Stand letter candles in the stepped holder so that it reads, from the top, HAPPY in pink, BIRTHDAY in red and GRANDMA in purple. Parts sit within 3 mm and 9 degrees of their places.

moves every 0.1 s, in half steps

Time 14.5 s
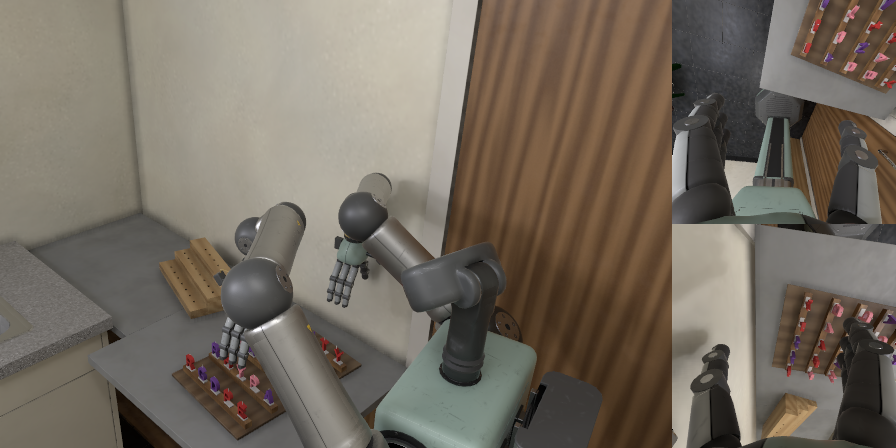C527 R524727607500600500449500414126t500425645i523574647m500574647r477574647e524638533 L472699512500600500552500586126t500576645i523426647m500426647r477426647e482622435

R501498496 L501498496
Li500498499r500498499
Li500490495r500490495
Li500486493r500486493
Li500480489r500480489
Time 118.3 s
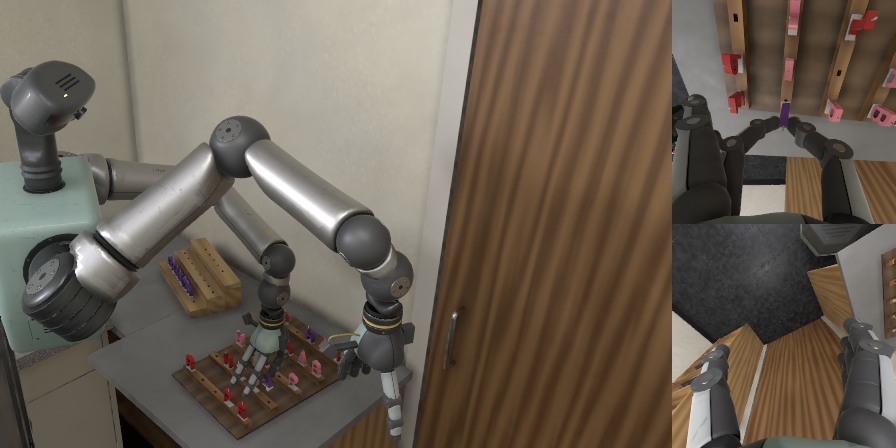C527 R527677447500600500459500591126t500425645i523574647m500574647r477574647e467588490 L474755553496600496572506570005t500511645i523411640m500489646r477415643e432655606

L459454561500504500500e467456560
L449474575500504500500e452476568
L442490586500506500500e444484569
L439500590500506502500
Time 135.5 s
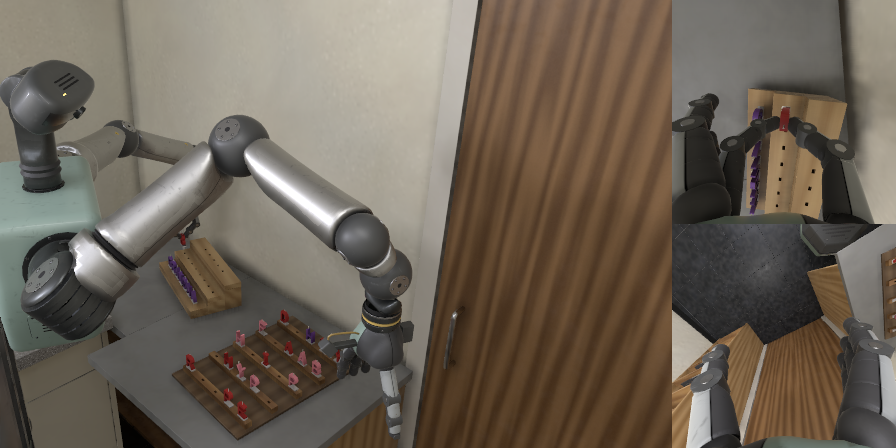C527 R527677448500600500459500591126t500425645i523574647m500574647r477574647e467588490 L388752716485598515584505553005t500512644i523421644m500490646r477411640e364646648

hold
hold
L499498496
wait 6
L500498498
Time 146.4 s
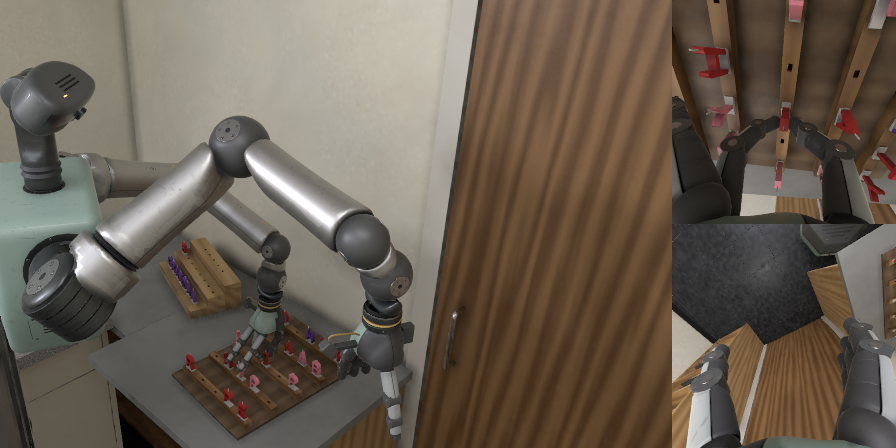C527 R527677447500600500459500591126t500425645i523574647m500574647r477574647e466588490 L470769586496600496571506570006t500513645i523398630m500490647r477399630e417662622

Li500508506r500507505
L498492500t500491496i500508506r500506505
L498480500i500505504r500506505
L498466500r500507504
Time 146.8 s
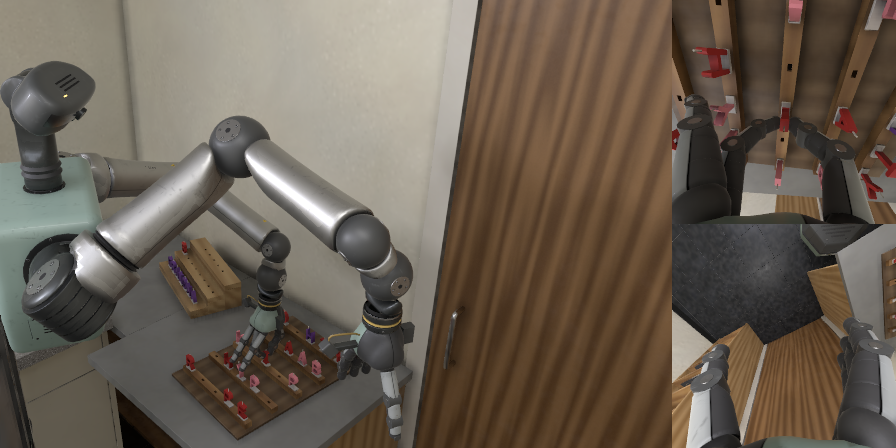C527 R527677447500600500459500591126t500425645i523574647m500574647r477574647e466588490 L470767586496600496571506570005t500513644i523411640m500490646r477406636e417662623

L496454503r500506504
L486448516i500501500r500505503
L475448536500502500500i500501500r500507504e478462530
L462458556500504500500i500501500r500505503
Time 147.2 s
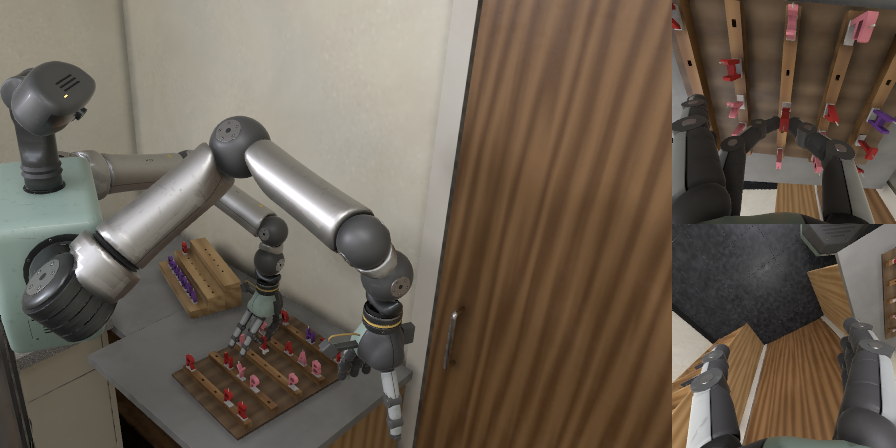C527 R527677447500600500459500591126t500425645i523574647m500574647r477574647e467588490 L468756590496600496572506569005t500513644i523412640m500490646r477413641e414655628

L452468572500504500500i500504502r500504502
L444478584500504500500i500506503r500503501
L441482590500506500500
L441488590500506502500i500506503r500503501
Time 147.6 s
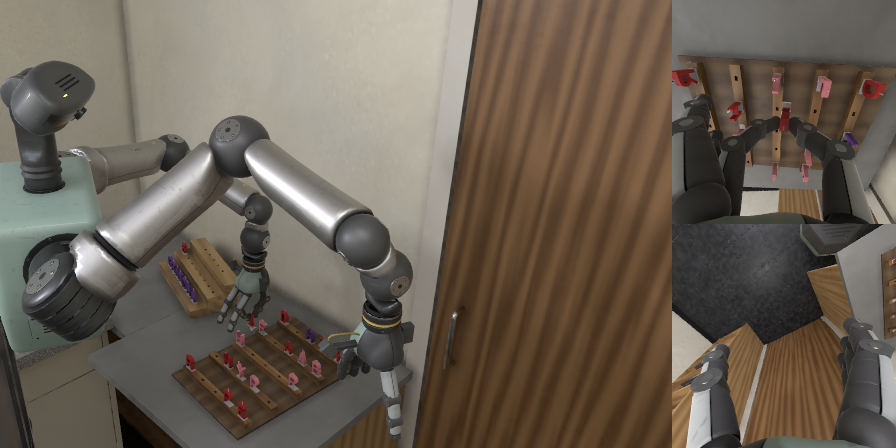C527 R527677447500600500459500591126t500425645i523574647m500574647r477574647e467588490 L457751608496600496575505566005t500513644i523417643m500490646r477419644e398650639

L441492588500504502500i500505502r500504502
L441496590500504500500
L441496590500506500500
L441496588500506502500e444486517
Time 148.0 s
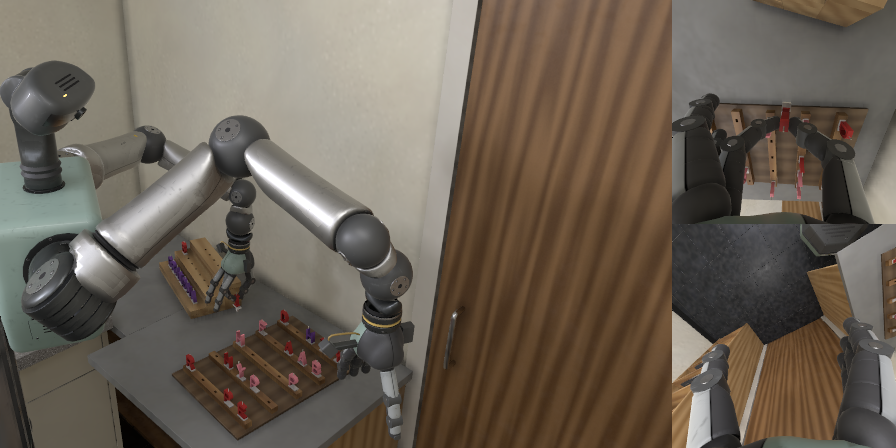C527 R527677447500600500459500591126t500425645i523574647m500574647r477574647e467588490 L444750628496600496577506563005t500513644i523422645m500490646r477422645e382648645

L441496588500504502500e443486513
L441496590500504500500e443488511
L441498588500504500500
L441496590500506500500
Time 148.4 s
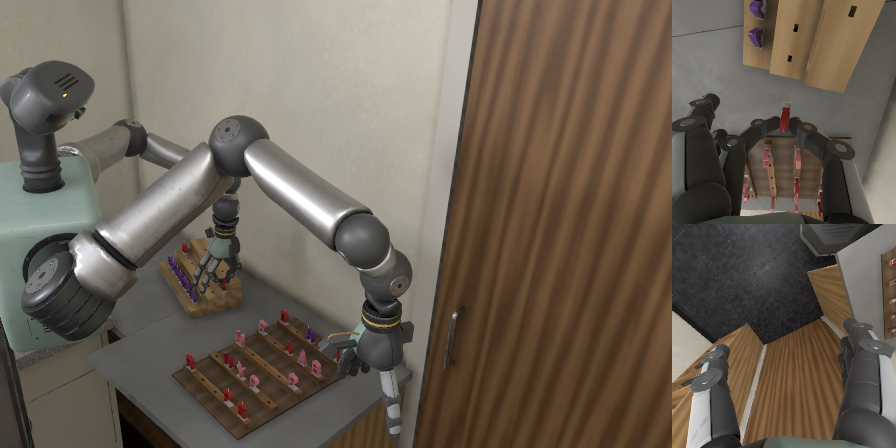C527 R526677448500600500459500591126t500425645i523574647m500574647r477574647e467588490 L431750648495600496579506561005t500513644i523422645m500490646r477423646e369645648

L441496590500506500500
L441496588502504500500
L441496588502504502500
L443496588500504502500
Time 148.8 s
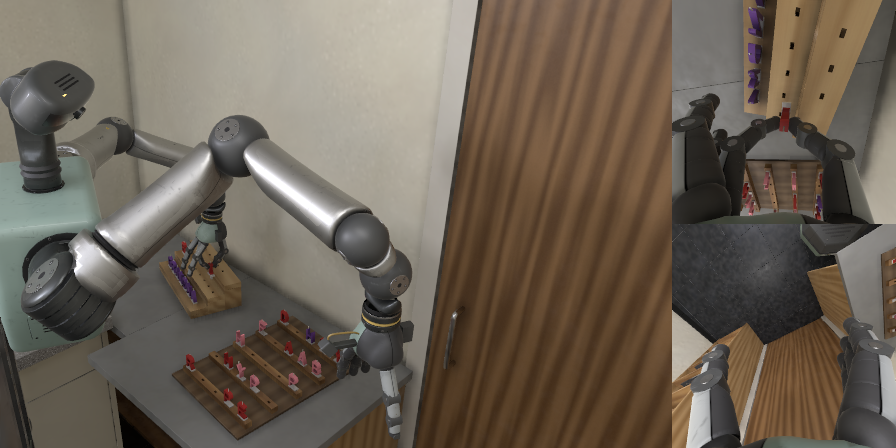C527 R526677448500600500459500591126t500425645i523574647m500574647r477574647e467588490 L419749669495600496582506558005t500513644i523422645m500490646r477423646e360644649

L442498586500506500500
L441498588
L441498588502504500500
L446498581500506500500e526498500
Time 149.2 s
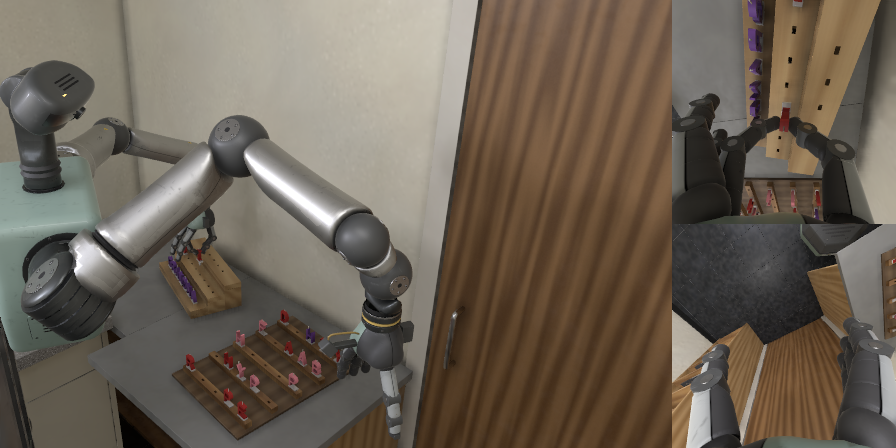C527 R527677448500600500459500591126t500425645i523574647m500574647r477574647e467588490 L406750689495600496584506554005t500513644i523422645m500490646r477423646e359645649

L450500572e534504497
L458498567502504500500
L464504552
L474506538
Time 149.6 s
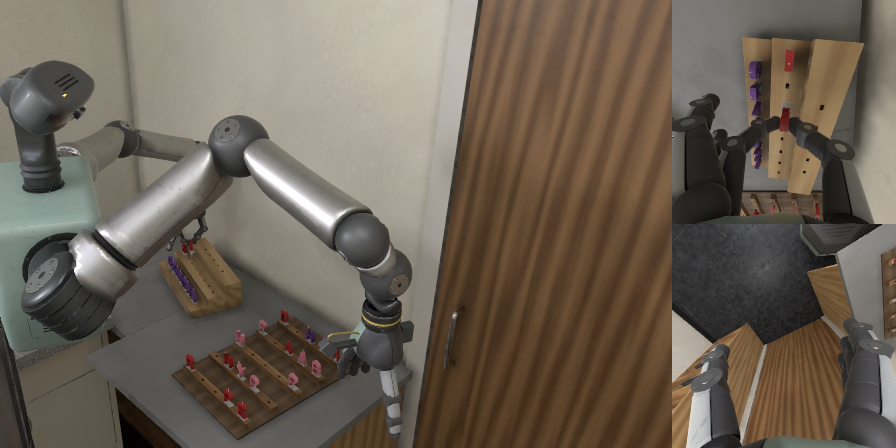C527 R527677448500600500459500591126t500425645i523574647m500574647r477574647e467588490 L397750705495600496585506552005t500513644i523422645m500490646r477423646e366647648

L480510525
L488508514502502502500
hold
hold
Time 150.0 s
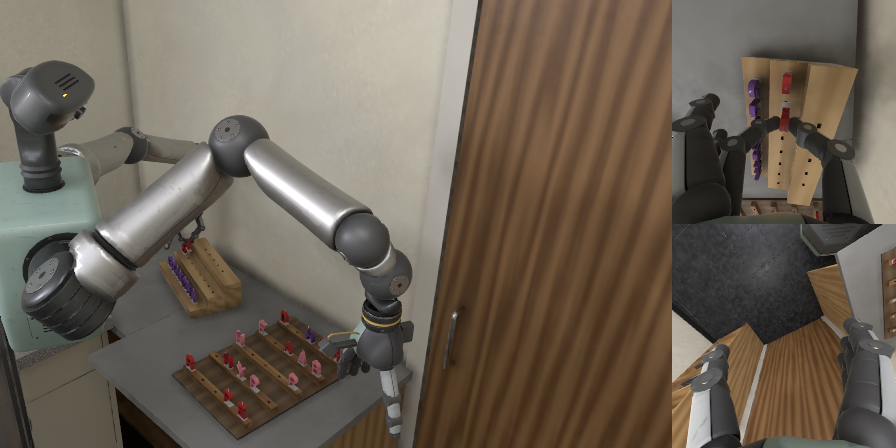C527 R527677448500600500459500591126t500425645i523574647m500574647r477574647e467588490 L394753709494600497586506551005t500513644i523422645m500490646r477423646e371650647

hold
hold
hold
L499496492
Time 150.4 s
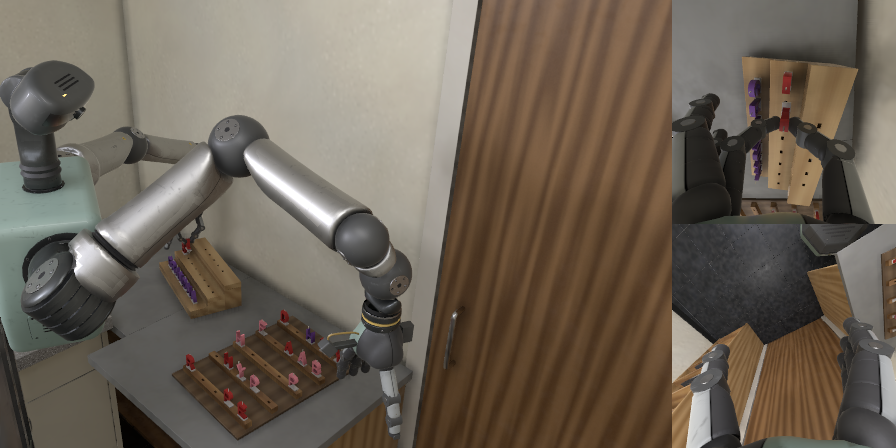C527 R526677448500600500459500591126t500425645i523574647m500574647r477574647e467588490 L394752709494600497586506551005t500513644i523422645m500490646r477423646e370650647

L498496490
L499496492500500498500
hold
hold
hold
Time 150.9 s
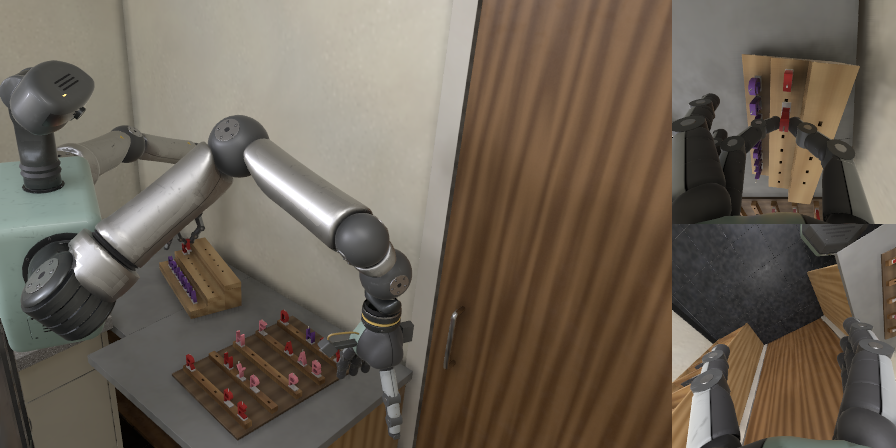C527 R526677448500600500459500591126t500425645i523574647m500574647r477574647e467588490 L394752708495600497586506551005t500513644i523422645m500490646r477423646e369649648

hold
hold
L497500496
L495504497500500502500
L495506497
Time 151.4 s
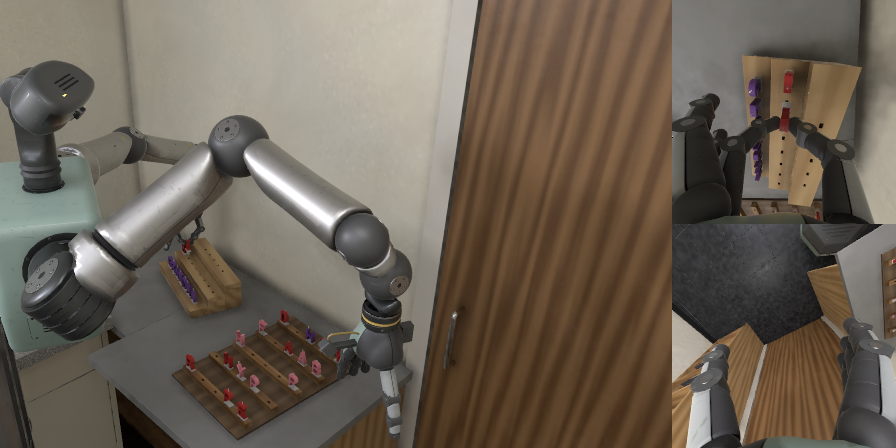C527 R526677448500600500459500591126t500425645i523574647m500574647r477574647e467588490 L394753708494600497586507551005t500513644i523422645m500490646r477423646e370650648

L497506494
L499508494
L499508496500498500500
L499506496
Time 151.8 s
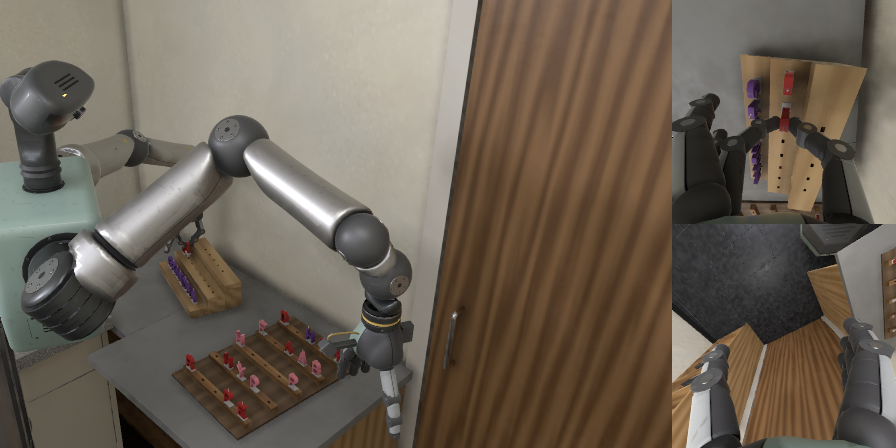C527 R526677448500600500459500591126t500425645i523574647m500574647r477574647e467588490 L394756708494600496585507552005t500513644i523422645m500490646r477423646e371652647

L497504496500500500500
L497502496
L497502496
L497502494
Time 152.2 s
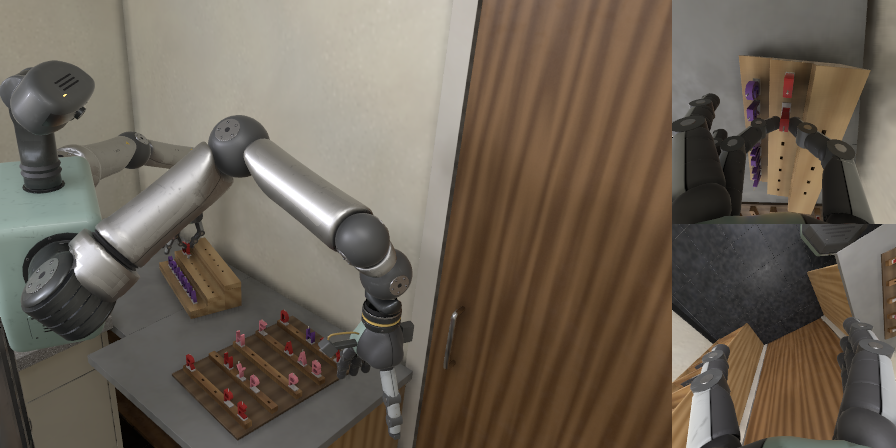C527 R527677448500600500459500591126t500425645i523574647m500574647r477574647e467588490 L394757708494600496586507551005t500513644i523422645m500490646r477423646e372653647

L499504494
L499506494
L497508496
L497506496
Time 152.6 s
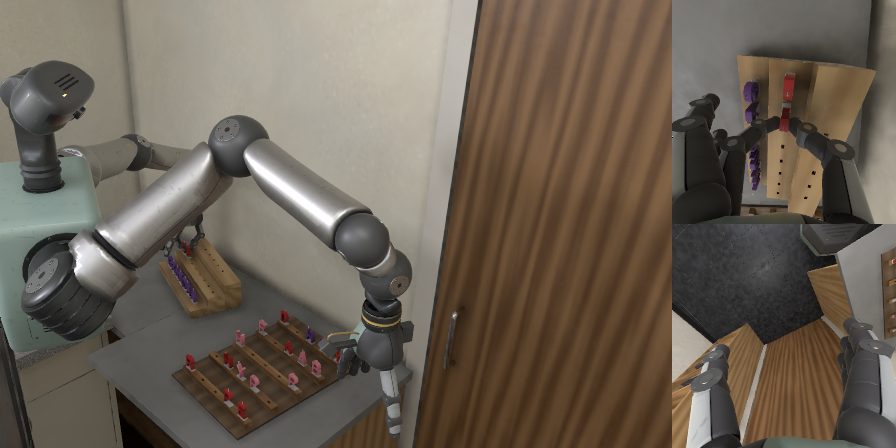C527 R527677448500600500459500591126t500425645i523574647m500574647r477574647e467588490 L394759708494600496586507551005t500513644i523422645m500490646r477423646e373655646

L499504496
L499504496
L497502494
L497500494
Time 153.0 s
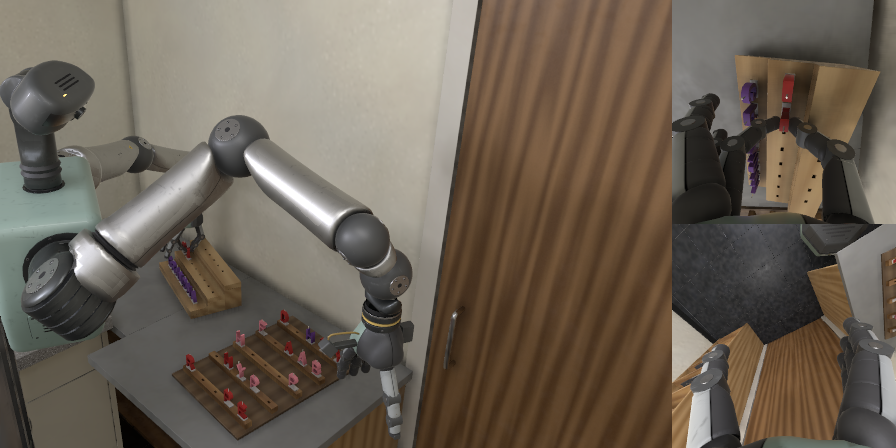C527 R527677448500600500459500591126t500425645i523574647m500574647r477574647e467588490 L394760708494600496586507551005t500513644i523422645m500490646r477423646e374656646

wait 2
Lt500493498m500510496
Lt500498499m500504499
Lt500501500m500499500
hold
Lt500501500
Lt500501500m500499500
Lt500503500m500497500
Lt500505500m500496500
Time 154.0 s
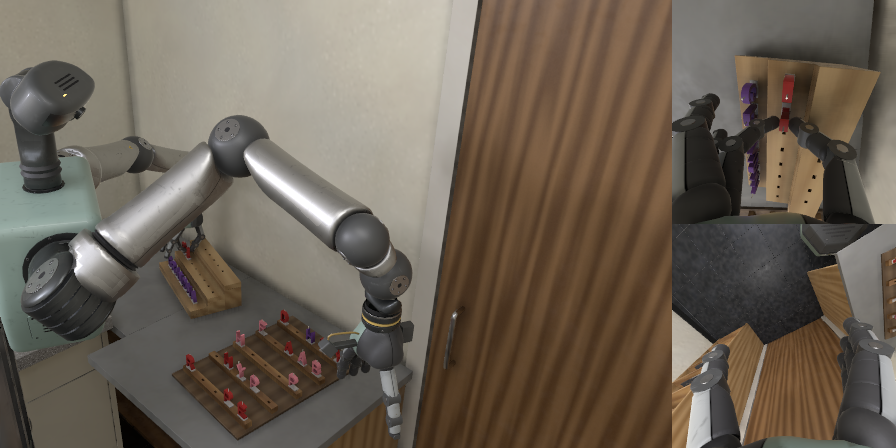C527 R527677448500600500459500591126t500425645i523574647m500574647r477574647e467588490 L394760708494600496586507551010t500515645i523422645m500487647r477423646e374656646

Lt500503500i500497499r500497499
Li500488494m500497500r500486492
L499494494t500501500i500486492r500481489
L499480494i500486492r500483489
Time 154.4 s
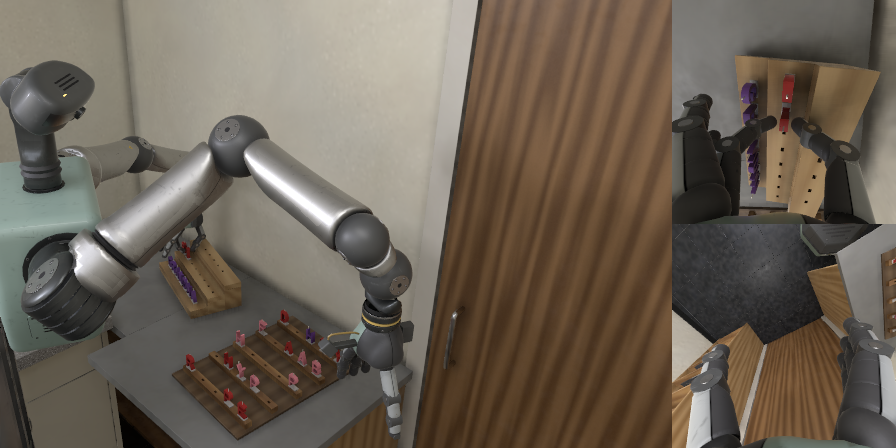C527 R527677448500600500459500591126t500425645i523574647m500574647r477574647e467588490 L394760708494600496586507551016t500518645i523413640m500484647r477412640e374656646

L500464488i500487491r500488491
L501456469500498500500i500489492
L506456448r500493494
L513464425500496500500r500492493
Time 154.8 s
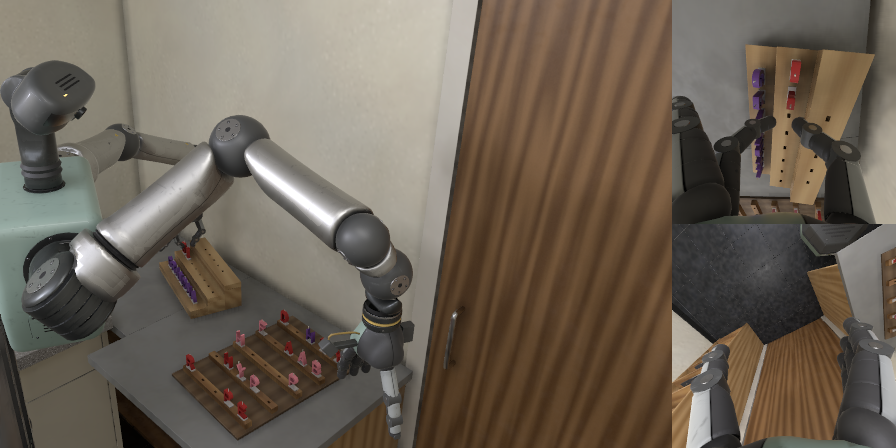C527 R527677448500600500459500591126t500425645i523574647m500574647r477574647e467588490 L395753703494600496585507552017t500518645i523400632m500483647r477403634e363647648

L520474406500496500500i500497497r500493494
L522484395500496500500r500497497
L524492391500496500500
L524498391500494498500i500497497
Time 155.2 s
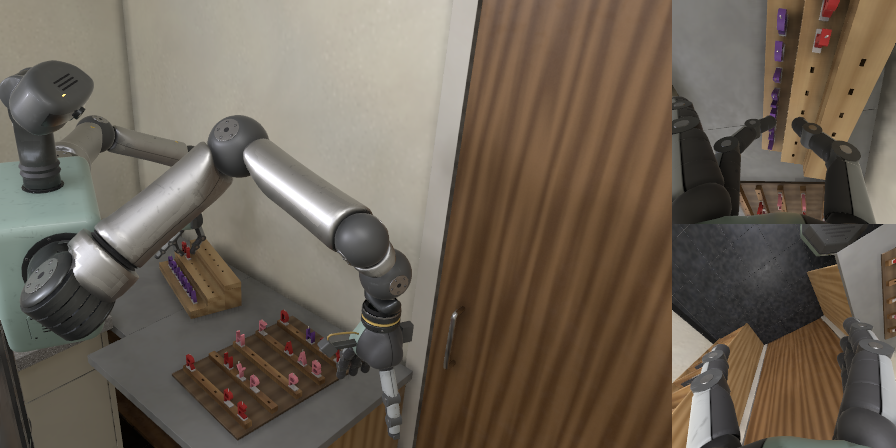C527 R526677448500600500459500591126t500425645i523574647m500574647r477574647e467588490 L399749681494600497583506555017t500518645i523400631m500483647r477398629e348644648

L522504391498494498500
L522506391498496500500
L520506392500496500500
L522506391500494500500e510498502
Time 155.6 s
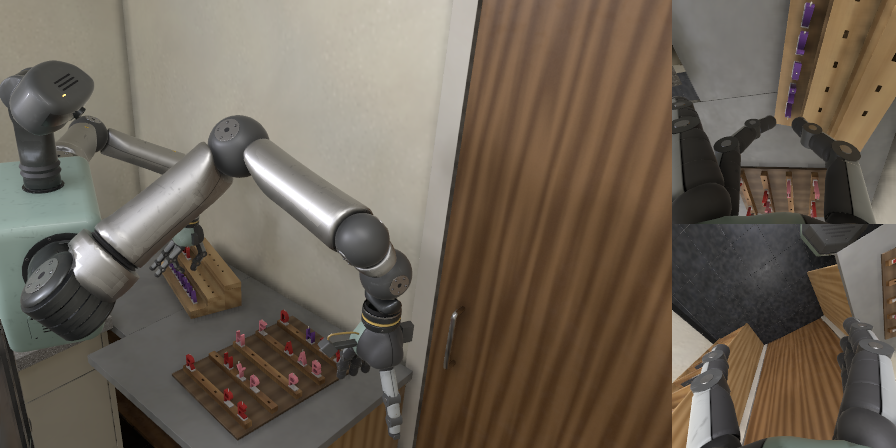C527 R526677448500600500459500591126t500425645i523574647m500574647r477574647e467588490 L404750658495600497581506558017t500518645i523400631m500483647r477397629e344644647

L524506391498494498500e525498504
L524506391500494498500
L520508394500496500500
L522508391500496500500
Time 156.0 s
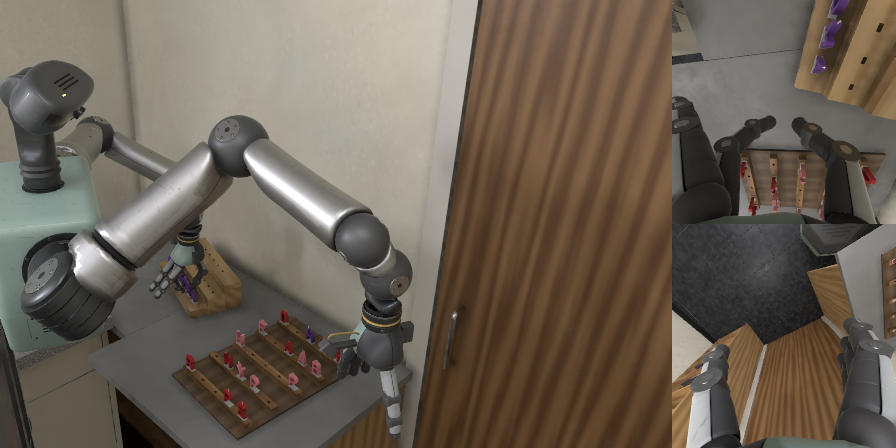C527 R527677448500600500459500591126t500425645i523574647m500574647r477574647e467588490 L409752634495600497578506562017t500518645i523400631m500483647r477397629e350645648

L524506391500494500500
L524506391498494498500
L524508391498496498500
L522508393500496500500e588518493
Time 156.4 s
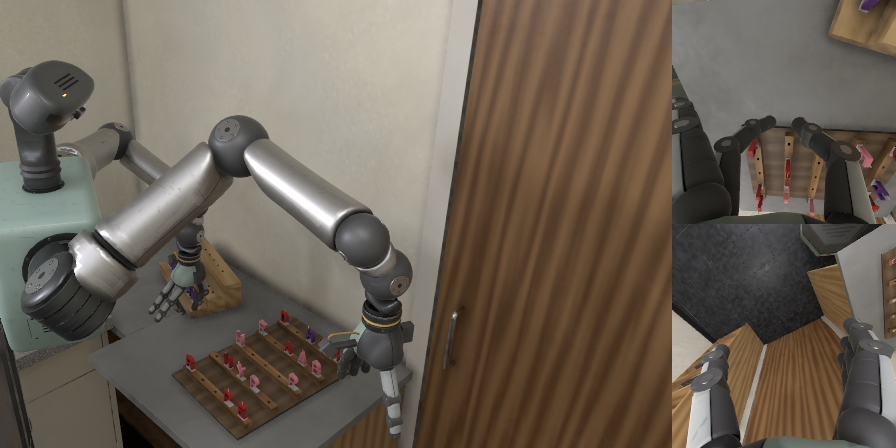C527 R527677448500600500459500591126t500425645i523574647m500574647r477574647e467588490 L415754610495600496576506565017t500518645i523400631m500483647r477397629e363649648

L520508396500494500500e591518488
L521508402500494498500e588524480
L517510414500496500500e581524477
L513512425500496500500
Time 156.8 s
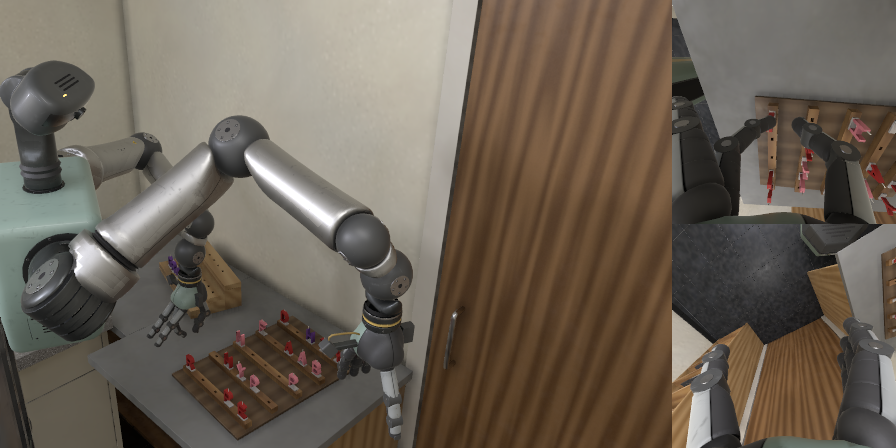C527 R527677447500600500459500591126t500425645i523574647m500574647r477574647e467588490 L419757589495600496573506568017t500518645i523400631m500483647r477397629e383653644

L511512440
L507512456
L504512473
L500508488500498498500
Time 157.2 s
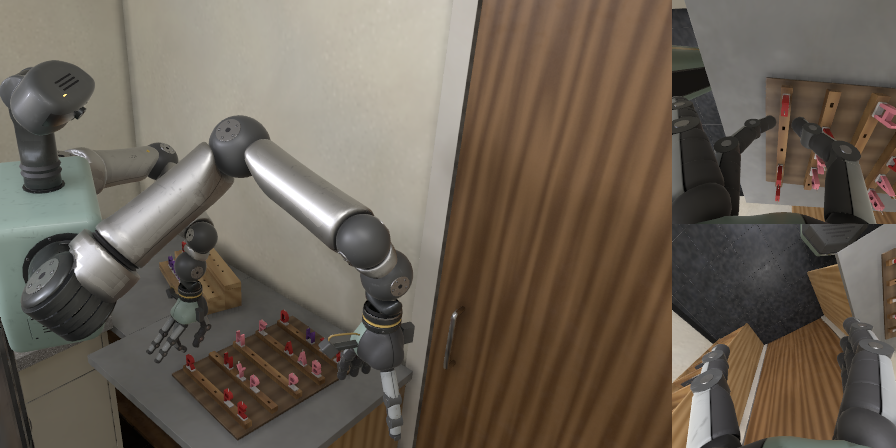C527 R527677447500600500459500591126t500425645i523574647m500574647r477574647e467588490 L421760579495600496572506569017t500518645i523400631m500483647r477397629e392658640

hold
hold
hold
hold
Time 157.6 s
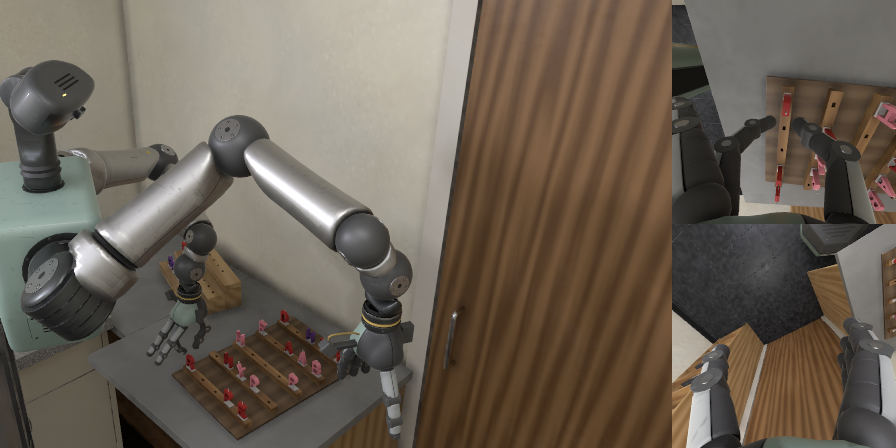C527 R527677447500600500459500591126t500425645i523574647m500574647r477574647e467588490 L421760579496600496572506569017t500518645i523400631m500483647r477397629e392658640

hold
L498500500
L498500502
L498500502
hold
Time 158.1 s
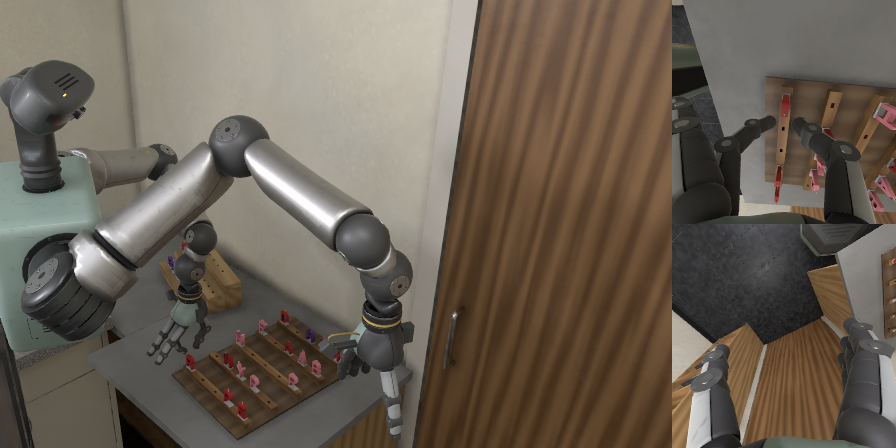C527 R527677447500600500459500591126t500425645i523574647m500574647r477574647e467588490 L421760579496600496572506569017t500518645i523400631m500483647r477397629e392658640

hold
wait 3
L498506498
L496514501
L494520501
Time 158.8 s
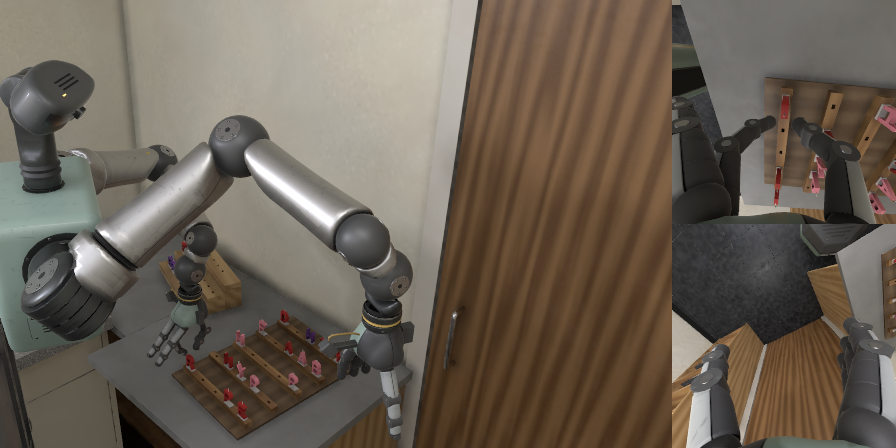C527 R527677447500600500459500591126t500425645i523574647m500574647r477574647e467588490 L421762580496600496572506570017t500518645i523400631m500483647r477397629e392659640

L496522499
L498522498
L498518498
L498512498
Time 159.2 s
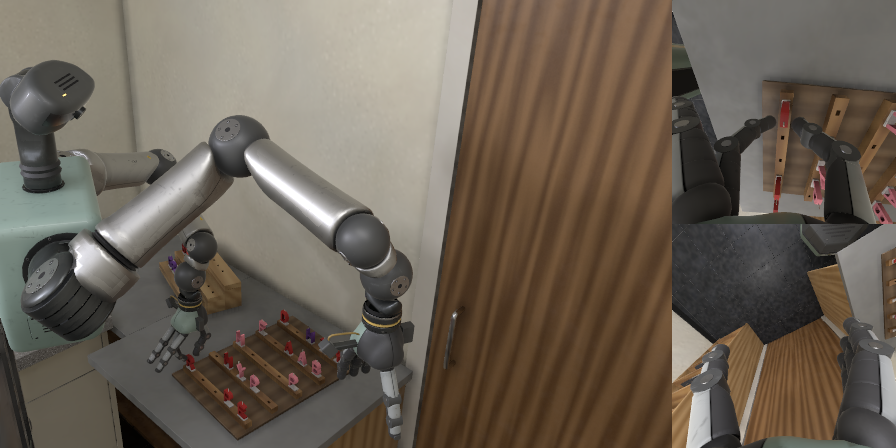C527 R527677447500600500459500591126t500425645i523574647m500574647r477574647e467588490 L421767579496600496572506569017t500518645i523400631m500483647r477397629e391662639

L498508500
L498504500
hold
hold
Lt500499500i500497498m500502500
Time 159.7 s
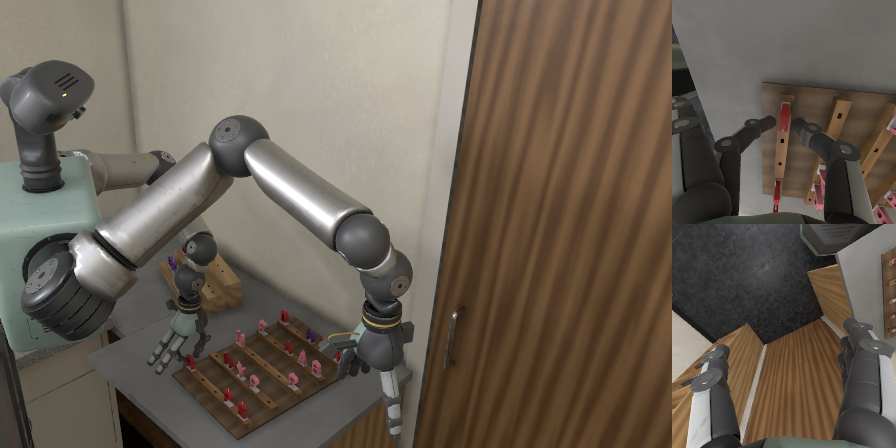C527 R527677447500600500459500591126t500425645i523574647m500574647r477574647e467588490 L421768580496600496572506570017t500518645i523400631m500483647r477397629e391663639

Lt500496500m500505500
hold
Lt500496500m500505500
Lt500496500m500505500
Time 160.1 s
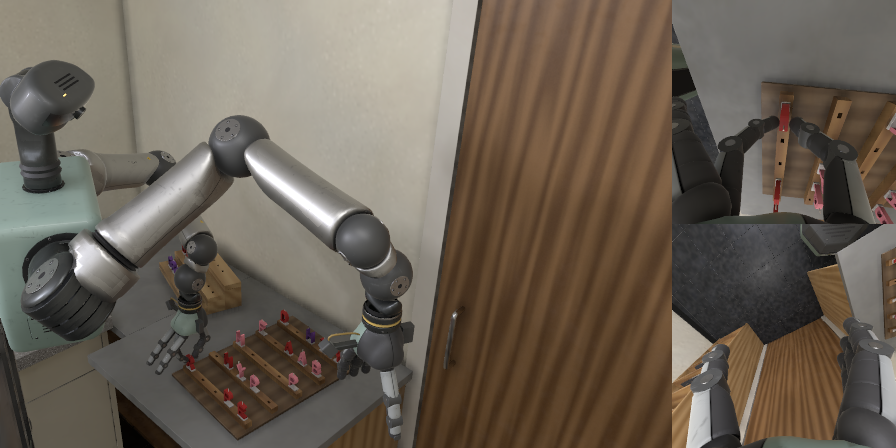C527 R527677447500600500459500591126t500425645i523574647m500574647r477574647e467588490 L421768580496600496572506570010t500515645i523398629m500488647r477397629e391663639

Lt500496500m500505500
Lt500499500m500502499
Lt500497499i500502501m500507497r500502502
Lt500494497i500506505m500512494r500506505
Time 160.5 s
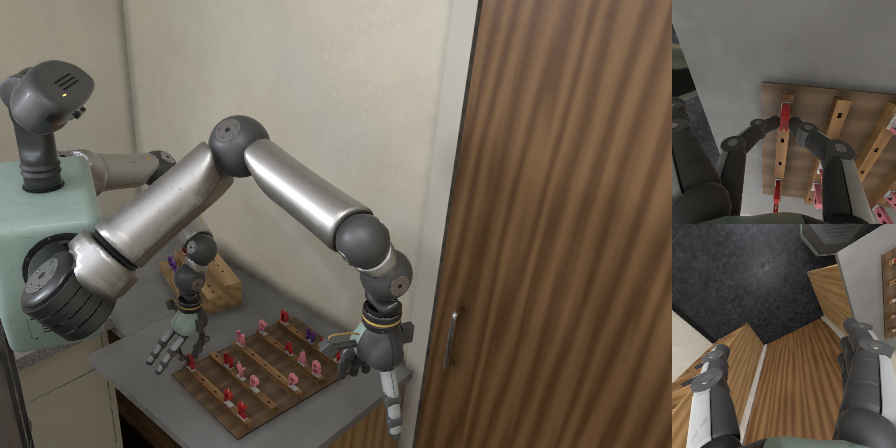C527 R527677447500600500459500591126t500425645i523574647m500574647r477574647e467588490 L421768580496600496572506570007t500514645i523398629m500489647r477397629e391663639

Lt500491496i500506505m500515493
L498496498i500506505r500506505
L498486498t500491496i500506505r500506505
L498476500i500507505r500506505
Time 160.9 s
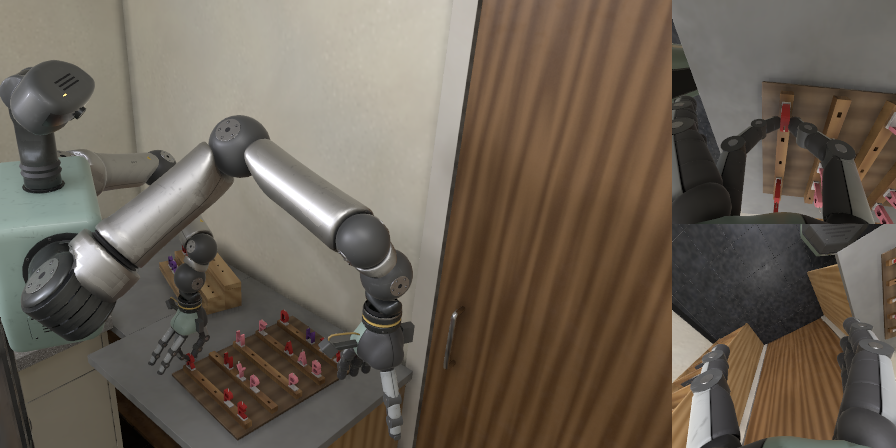C527 R527677447500600500459500591126t500425645i523574647m500574647r477574647e467588490 L421767580496600496572505569005t500513644i523405635m500490646r477404635e391662639

L498468502i500507504r500507505
L497462505i500507504r500507504
L493464521500502502500i500507504r500505503
L490470540i500507504r500506503e469468519
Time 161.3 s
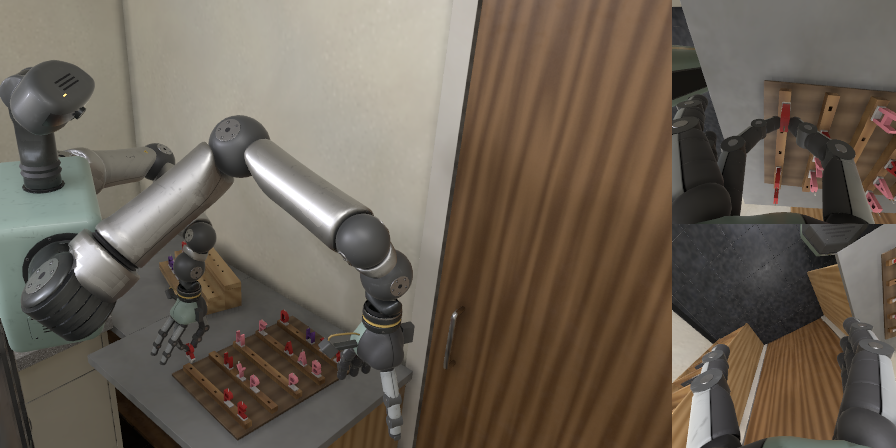C527 R527677447500600500459500591126t500425645i523574647m500574647r477574647e467588490 L420760582496600496572506569005t500513644i523413640m500490646r477412640e389658641

L487476561500504500500i500507504r500507504e447466524
L483478575i500507503e431468525
L481480586500504500500r500506503
L478480596500506500500
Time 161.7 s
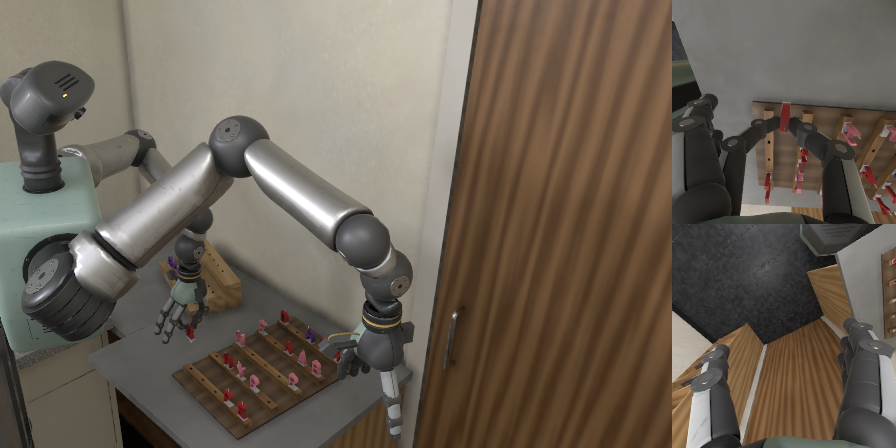C527 R527677448500600500459500591126t500425645i523574647m500574647r477574647e467588490 L418755598496600496574506567005t500513644i523421644m500490646r477419644e374651647

L479482600500506502500
L479484600500506502500
L479486602500506500500
L479486600500504500500
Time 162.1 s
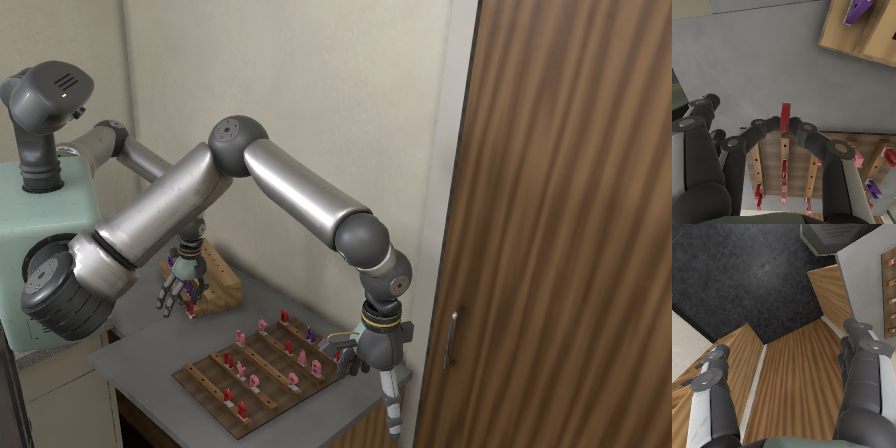C527 R527677448500600500459500591126t500425645i523574647m500574647r477574647e467588490 L413751621495600496577506563005t500513644i523422645m500490646r477421645e356646649

L479486598502504500500
L479488598502506500500
L479488600500506500500
L481486600500506500500
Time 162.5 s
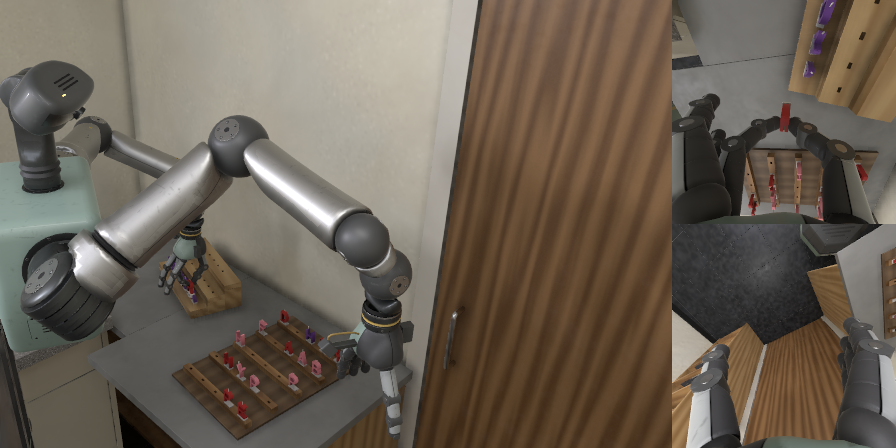C527 R526677448500600500459500591126t500425645i523574647m500574647r477574647e467588490 L409749643495600496580506560005t500513644i523422645m500490646r477421645e347644648

L481486600502506500500
L479486600502506500500e503490504
L479488598
L481488598502504500500
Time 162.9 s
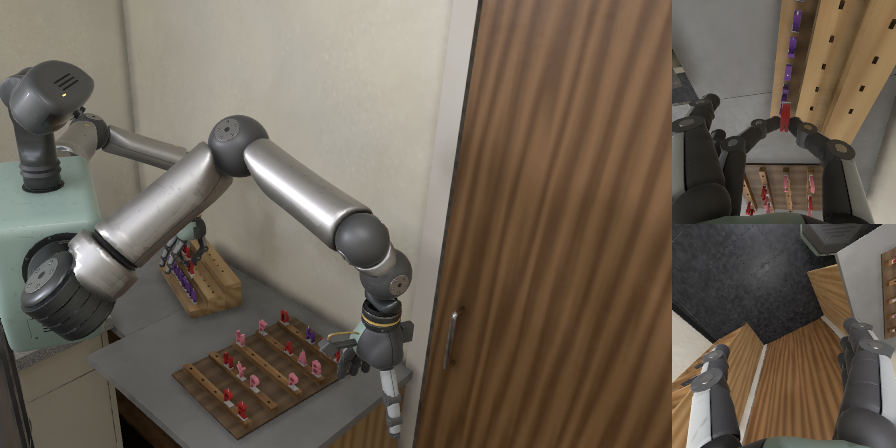C527 R526677448500600500459500591126t500425645i523574647m500574647r477574647e467588490 L405747666496600496582506557005t500513644i523422645m500490646r477421645e345642648

L479492598500506502500
L480494594500506500500
L483498588502506500500
L486504577
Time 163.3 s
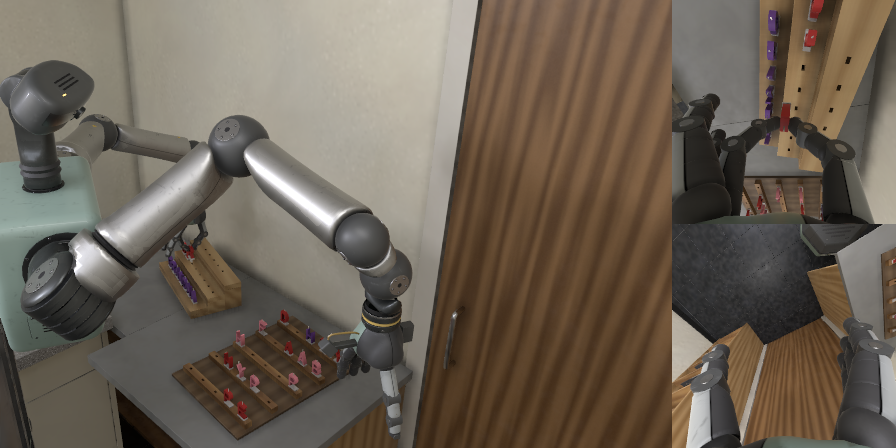C527 R527677448500600500459500591126t500425645i523574647m500574647r477574647e467588490 L401746688495600496585506553005t500513644i523422645m500490646r477421645e352643648

L486512565502504500500
L488518550
L492522530
L496522511
